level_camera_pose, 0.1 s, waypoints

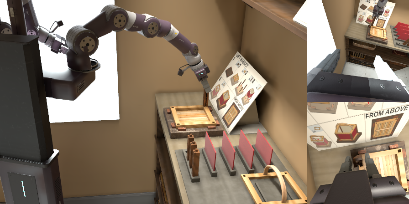R 270 766 1664, 43 90 4, 11 0 -99, 39. L -367 592 1689, 82 54 18, 21 1 -98, 94. Base. Camera 1762, 0 45 89, 100 0 0
R568691666543590504511500401039 L408648672582554518521501402094 B500500500

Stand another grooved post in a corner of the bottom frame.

R566686666542590504510500401039
